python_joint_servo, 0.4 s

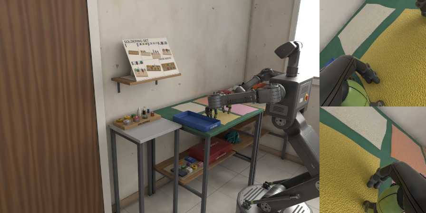R joints 91 30 -113 106 -134 72 -79, 512 -103 16, 0 0 -100, 98 -18 0, 29, tips 15 28 125, 24 69 125, 6 76 126, -10 40 66, -22 39 60. L joints 77 39 -95 106 42 -61 65, 517 98 15, 2 1 -100, -96 27 -2, 36, tips 14 -16 124, 24 -62 125, 6 -73 125, -10 -40 66, -21 -39 60. Torso joints 363. Base. Camera -538 1677 711, 68 -66 -31, -69 -72 0
right.servo_j([1.596, 0.515, -1.965, 1.848, -2.344, 1.249, -1.377])
right.gripper.move(0.029)
right.move_thumb(0.015, 0.028, 0.125)
right.move_index(0.024, 0.069, 0.125)
right.move_middle(0.006, 0.076, 0.126)
right.move_ring(-0.010, 0.040, 0.066)
right.move_little(-0.022, 0.039, 0.060)
left.servo_j([1.349, 0.672, -1.655, 1.850, 0.731, -1.068, 1.138])
left.gripper.move(0.036)
left.move_thumb(0.014, -0.016, 0.124)
left.move_index(0.024, -0.062, 0.125)
left.move_middle(0.006, -0.073, 0.125)
left.move_ring(-0.010, -0.040, 0.066)
left.move_little(-0.021, -0.039, 0.060)
torso.move(0.363)
base.move(0.000, 0.000, 0.000)

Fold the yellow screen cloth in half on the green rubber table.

right.servo_j([1.591, 0.513, -1.968, 1.841, -2.342, 1.244, -1.380])
right.gripper.move(0.013)
right.move_thumb(0.015, 0.036, 0.124)
right.move_index(0.024, 0.068, 0.125)
right.move_middle(0.006, 0.074, 0.126)
right.move_ring(-0.010, 0.040, 0.065)
right.move_little(-0.021, 0.039, 0.060)
left.servo_j([1.343, 0.670, -1.659, 1.844, 0.729, -1.063, 1.137])
left.gripper.move(0.001)
left.move_thumb(0.017, -0.049, 0.116)
left.move_index(0.022, -0.047, 0.121)
left.move_middle(0.006, -0.058, 0.121)
left.move_ring(-0.010, -0.040, 0.063)
left.move_little(-0.021, -0.039, 0.056)
